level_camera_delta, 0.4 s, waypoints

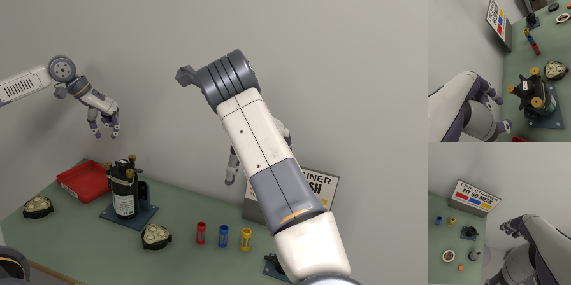R 90 401 591, 0 100 0, 67 0 74, 96, tips 15 -12 123, 21 106 124, 4 106 125, -13 107 122, -28 104 102. L -285 601 1013, 0 100 0, -100 0 -6, 15, tips 15 -25 125, 15 -68 125, 7 -43 74, -10 -40 66, -21 -39 60. Camera 875, 3 52 86, 100 -6 0

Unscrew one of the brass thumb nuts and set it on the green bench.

R501500500 L506514481501596500501t500500500i500500500m500500499r500500499l500500500
